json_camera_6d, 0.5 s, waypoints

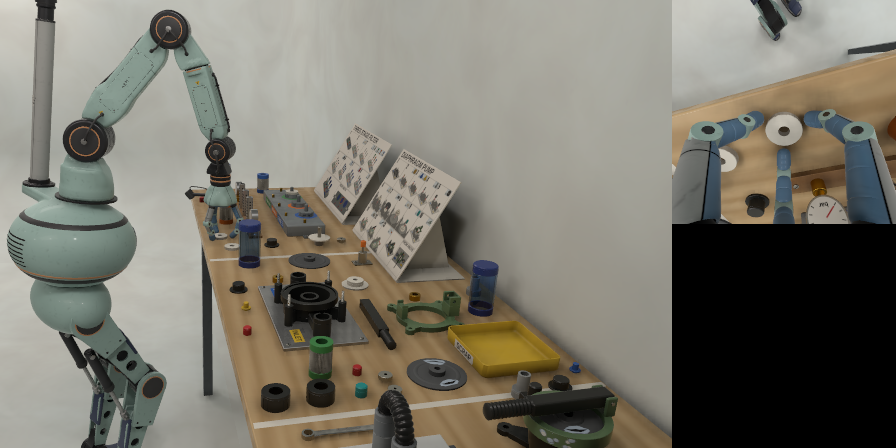R -343 27 1942, -6 95 30, 49 -23 84, 53, tips 0 -35 147, 30 17 146, -30 17 146. Base. Camera 641, 5 -95 -30
{"arm": {"position": [-0.343, 0.027, 1.942], "rotation": [-0.869, -0.195, 0.455, 0.492, -0.234, 0.838], "gripper": 0.053, "thumb": [0.000, -0.035, 0.147], "index": [0.030, 0.017, 0.146], "middle": [-0.030, 0.017, 0.146]}, "base": [0.000, 0.000, 0.000]}

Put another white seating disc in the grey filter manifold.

{"arm": {"position": [-0.344, 0.029, 1.943], "rotation": [-0.875, -0.194, 0.444, 0.481, -0.238, 0.844], "gripper": 0.038, "thumb": [0.000, -0.025, 0.147], "index": [0.023, 0.014, 0.146], "middle": [-0.025, 0.014, 0.146]}, "base": [0.000, 0.000, 0.000]}
